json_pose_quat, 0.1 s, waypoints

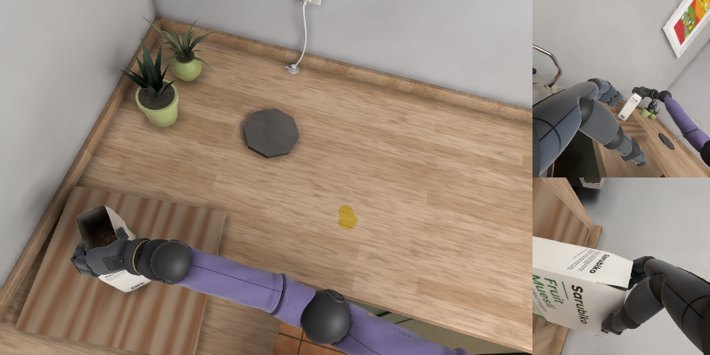R 822 -326 233, 65 -53 -55, 66 75 7, 61, tips 16 -1 106, 26 76 107, 7 76 107. L 485 96 262, -6 -98 -18, -99 8 -12, 83, tips 17 11 104, 26 -92 107, 7 -92 107. Camera 481 -194 1015, 8 -42 -90, -96 -27 5
{"right": {"position": [0.822, -0.326, 0.233], "rotation": [0.456, 0.328, 0.816, -0.140], "gripper": 0.061, "thumb": [0.016, -0.001, 0.106], "index": [0.026, 0.076, 0.107], "middle": [0.007, 0.076, 0.107]}, "left": {"position": [0.485, 0.096, 0.262], "rotation": [0.440, 0.491, -0.589, 0.467], "gripper": 0.083, "thumb": [0.017, 0.011, 0.104], "index": [0.026, -0.092, 0.107], "middle": [0.007, -0.092, 0.107]}}

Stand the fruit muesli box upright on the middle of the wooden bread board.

{"right": {"position": [0.822, -0.325, 0.231], "rotation": [0.453, 0.327, 0.817, -0.142], "gripper": 0.080, "thumb": [0.016, -0.009, 0.105], "index": [0.026, 0.088, 0.107], "middle": [0.007, 0.089, 0.107]}, "left": {"position": [0.485, 0.096, 0.263], "rotation": [0.439, 0.491, -0.589, 0.467]}}
